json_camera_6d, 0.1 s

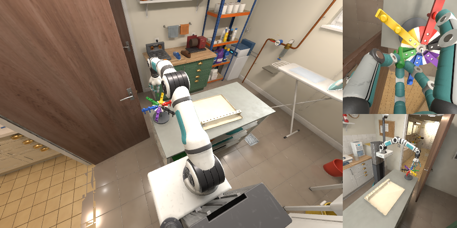R -120 -204 983, 1 58 81, -35 76 -55, 11, tips 0 -13 145, 89 -29 145, 8 12 146, -8 11 145, -89 -29 145. Base. Camera 933, 0 -63 -78
{"arm": {"position": [-0.120, -0.204, 0.983], "rotation": [0.937, 0.281, -0.209, -0.350, 0.762, -0.545], "gripper": 0.011, "thumb": [0.000, -0.013, 0.145], "index": [0.089, -0.029, 0.145], "middle": [0.008, 0.012, 0.146], "ring": [-0.008, 0.011, 0.145], "little": [-0.089, -0.029, 0.145]}, "base": [0.000, 0.000, 0.000]}

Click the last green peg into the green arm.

{"arm": {"position": [-0.175, -0.206, 0.989], "rotation": [0.948, 0.260, -0.183, -0.318, 0.769, -0.555], "gripper": 0.015, "thumb": [0.000, 0.016, 0.121], "index": [0.089, -0.029, 0.145], "middle": [-0.009, -0.012, 0.124], "ring": [0.009, -0.013, 0.124], "little": [-0.090, -0.029, 0.145]}, "base": [0.000, 0.000, 0.000]}
